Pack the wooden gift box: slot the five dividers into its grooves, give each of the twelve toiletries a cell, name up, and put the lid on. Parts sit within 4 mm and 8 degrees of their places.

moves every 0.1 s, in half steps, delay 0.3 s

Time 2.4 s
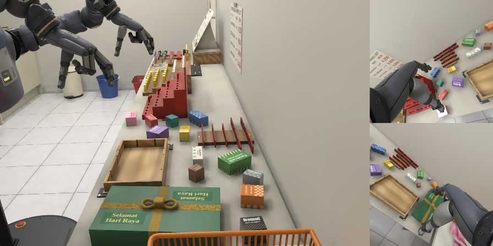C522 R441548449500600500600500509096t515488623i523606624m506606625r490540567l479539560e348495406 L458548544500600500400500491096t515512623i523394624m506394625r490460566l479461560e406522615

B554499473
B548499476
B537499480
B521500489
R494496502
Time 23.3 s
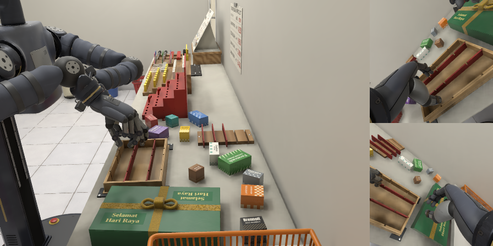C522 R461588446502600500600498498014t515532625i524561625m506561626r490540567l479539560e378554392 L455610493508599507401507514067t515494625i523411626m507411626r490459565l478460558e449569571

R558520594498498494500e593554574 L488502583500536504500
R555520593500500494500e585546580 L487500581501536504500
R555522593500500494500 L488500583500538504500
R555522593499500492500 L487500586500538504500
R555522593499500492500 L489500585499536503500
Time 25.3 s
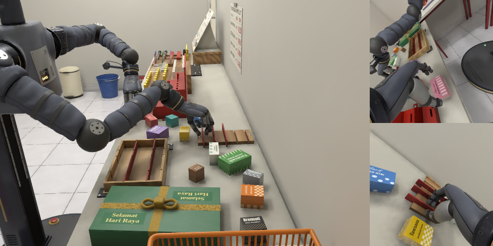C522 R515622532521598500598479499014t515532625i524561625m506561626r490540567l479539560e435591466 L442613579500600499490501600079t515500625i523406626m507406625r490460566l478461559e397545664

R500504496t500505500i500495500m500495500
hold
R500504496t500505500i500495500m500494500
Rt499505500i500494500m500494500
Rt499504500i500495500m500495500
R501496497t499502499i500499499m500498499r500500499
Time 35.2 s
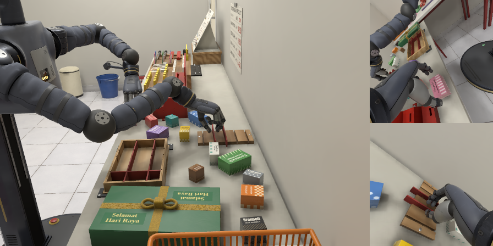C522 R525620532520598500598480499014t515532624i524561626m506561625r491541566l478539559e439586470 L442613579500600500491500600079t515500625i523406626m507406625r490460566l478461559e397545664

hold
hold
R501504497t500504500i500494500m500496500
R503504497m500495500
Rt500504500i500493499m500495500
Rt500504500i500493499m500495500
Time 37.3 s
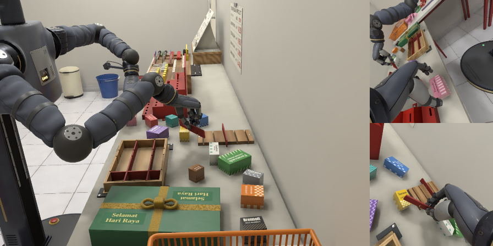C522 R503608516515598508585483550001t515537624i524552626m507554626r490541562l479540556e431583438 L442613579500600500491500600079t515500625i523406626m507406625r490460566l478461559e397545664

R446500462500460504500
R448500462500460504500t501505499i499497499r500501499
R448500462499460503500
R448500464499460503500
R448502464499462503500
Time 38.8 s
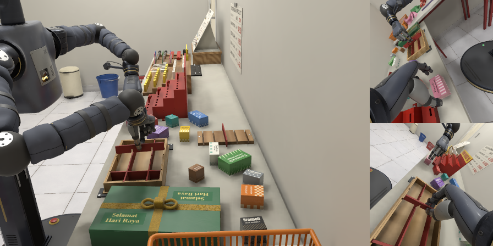C522 R462611488501599511502489599001t515537625i524552626m507554626r490541562l479540556e407573407 L442613579500600500491500600079t515500625i523406626m507406625r490460566l478461559e397545664

R501502502494508502500
R501504504491516503500
R500506506492512503500
R500506504
R500504500
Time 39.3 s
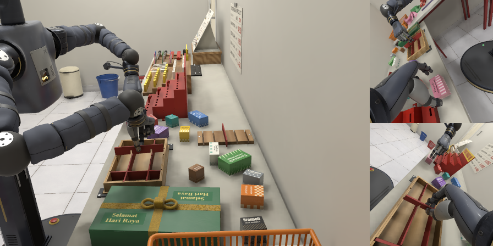C522 R462612488500600509503491600001t515537625i524552626m507554626r490541562l479540556e407573407 L442613579500600500491500600079t515500625i523406626m507406625r490460566l478461559e397545664

hold
hold
hold
R500502500
R500506500
R499506498500502500500
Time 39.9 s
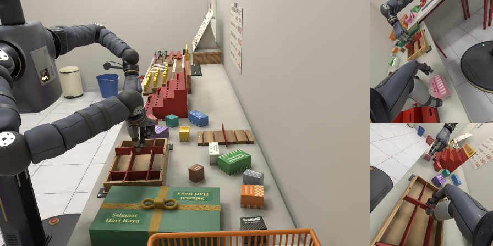C522 R462613489499600506508494599001t515537625i524552626m507554626r490541562l479540556e408573407 L442613579500600500491500600079t515500625i523406626m507406625r490460566l478461559e397545664

R499504498
R498502501
R499502503
R499504503
R500504500
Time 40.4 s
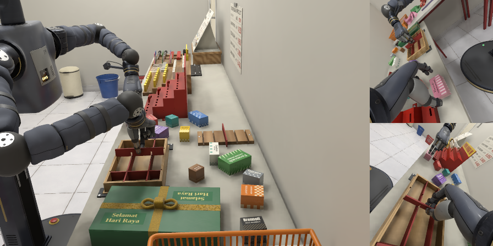C522 R462614488499600506509494599001t515537625i524552626m507554626r490541562l479540556e407574407 L442613579500600500491500600079t515500625i523406626m507406625r490460566l478461559e397545664

hold
hold
R500512500
R500524500
R500528500
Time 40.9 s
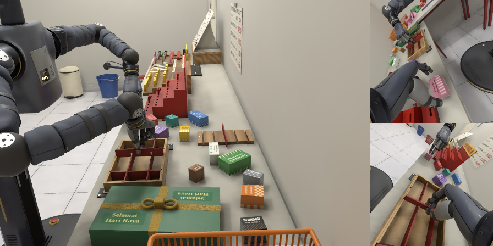C522 R462615489499600506509494599001t515537625i524552626m507554626r490541562l479540556e407574407 L442613579500600500491500600079t515500625i523406626m507406625r490460566l478461559e397545664

R500524500
R500518500
R500512500
R500506500
hold
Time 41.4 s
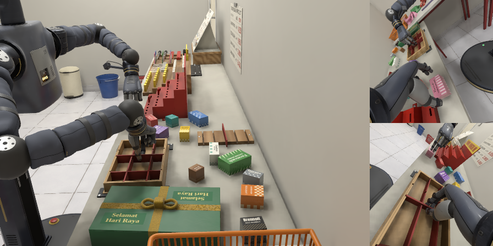C522 R462621489499600506509494599001t515537625i524552626m507554626r490541562l479540556e406576408 L442613579500600500491500600079t515500625i523406626m507406625r490460566l478461559e397545664

hold
Rt501503499i499498499m500499499
R500500500t499500500i500501500m500500501
R500498500t500498500i500502500m500502500
R500492500t500497500i500503500m500503500
R503464501500502500500t500496500i500504500m500504499e507482495
R510436505500506500500t500495500i500508500m500506500r500500501l500500501e515474494
R530444517502518499500t500498500r500500502l500500502
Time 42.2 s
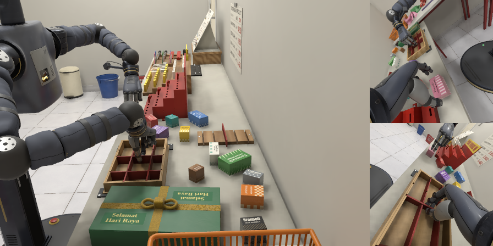C522 R462621489499600506509495599003t515536625i524553626m507555626r490541562l479540556e406576408 L442613579500600500491500600079t515500625i523406626m507406625r490460566l478461559e397545664

R550468531504530499500i500504500r500499503
R561486537504536499500r500499503
R563496537504536499500l500500501
R560500535504536499500m499500500
R560500535503538497500
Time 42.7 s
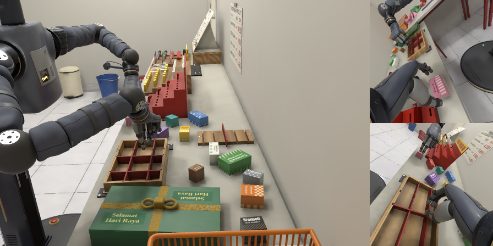C522 R469610492500600507522493597015t515532625i524561626m507561626r490541564l478540558e411573409 L442613579500600500491500600079t515500625i523406626m507406625r490460566l478461559e397545664

R560500535503538497500l501499501
R563500537503538497500
R563500537503536497500
R561500537502536495500
R561502537502538495500
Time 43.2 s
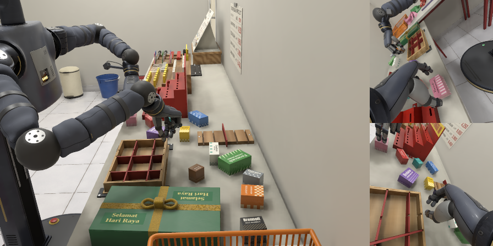C522 R485610502504599509553490584015t515532625i524561626m506561626r490540566l478540559e420577418 L442613579500600500491500600079t515500625i523406626m507406625r490460566l478461559e397545664

R561502537502538495500
R560500535500538496500
R561500537500538496500
R561500537500538496500
R561502537500536496500
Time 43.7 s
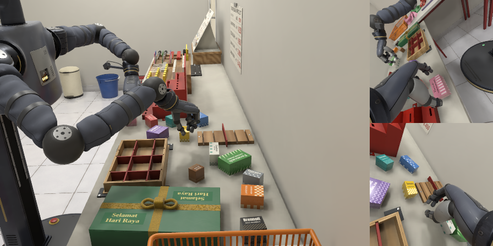C522 R502610512510599510578486561015t515532625i524561626m506561626r490540566l479539559e429581432 L442613579500600500491500600079t515500625i523406626m507406625r490460566l478461559e397545664

R561502537500536496500
R561500537500538494500
R561502537500538494500e527486584
R560512535500536496500e524484587
R552532532499532496500e516488584
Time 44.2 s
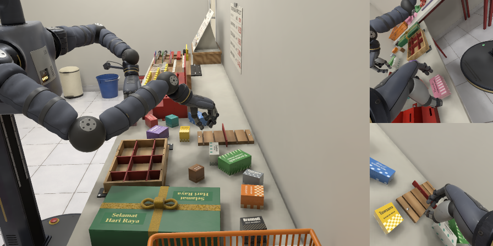C522 R519610522516599506594483531015t515532625i524561626m506561626r490540566l479539559e438582451 L442613579500600500491500600079t515500625i523406626m507406625r490460566l478461559e397545664

R539552526499526496500
R522552513499514496500
R507546502
R501528497
R499510498
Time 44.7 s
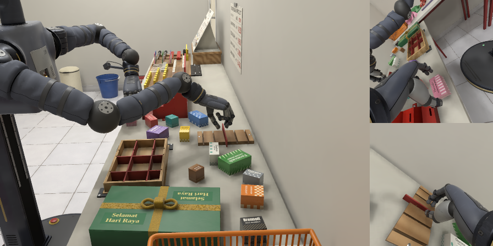C522 R534616531520598501598480501015t515532625i524561626m506561626r490540566l479539559e443579473 L442613579500600500491500600079t515500625i523406626m507406625r490460566l478461559e397545664

hold
hold
R501506497500502500500t500505500i500495500m500495500
Rt500506500i500494500m500494500
Rt500506500i499494500m500494500
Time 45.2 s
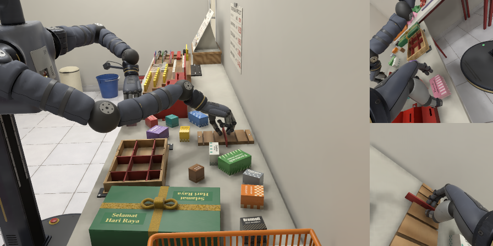C522 R535622531521598500598479500014t515533625i524561626m506561626r490540566l479539559e442581475 L442613579500600500491500600079t515500625i523406626m507406625r490460566l478461559e397545664

R501506497t500505500i499494500m500494500
R501504497t500502500m500496500
R499498498t500504498i500498498m500498498r500500499l500500499
R496468495498498501500i500499498m500499498r500500498l500500498
R489434493500492500500i500500499r500500497l500500497
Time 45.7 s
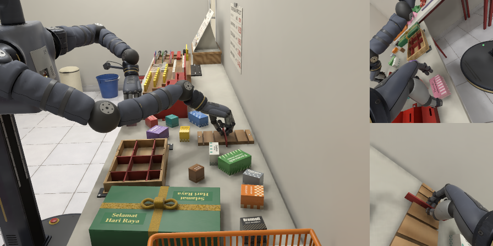C522 R535622531521598500598479499002t515538625i524555626m506555626r490540566l479539559e442581475 L442613579500600500491500600079t515500625i523406626m507406625r490460566l478461559e397545664

R468428484501480502500
R448448474499468503500
R440474469499462503500i499498499r500501498l501501499e484506410
R438492470500460504500
R436500472500460504500
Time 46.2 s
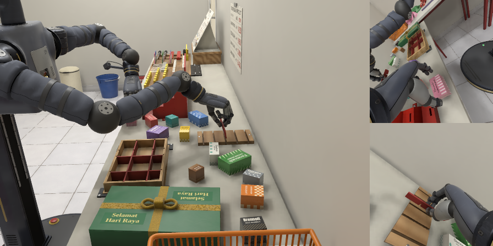C522 R532611529521598501598479506002t515539624i524555625m506555625r490540563l478539557e442580469 L442613579500600499491501600079t515500625i523406626m507406625r490460566l478461559e397545664

R436502472500460504500
R438500472500460504500
R438500472500460504500
R438500472500460504500
R438502472499460503500
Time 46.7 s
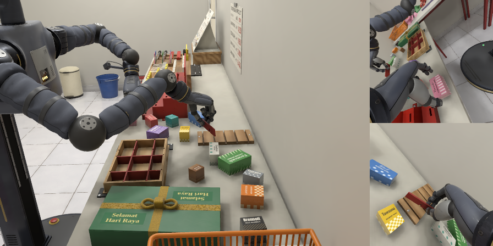C522 R515608522517598507590482540001t515539624i523555625m506555625r490541562l479540556e436582447 L442613579500600500491500600079t515500625i523406626m507406625r490460566l478461559e397545664

R438502472499460503500
R438500472500460504500
R438500472500460504500
R438500472499460503500
R438502472499460503500
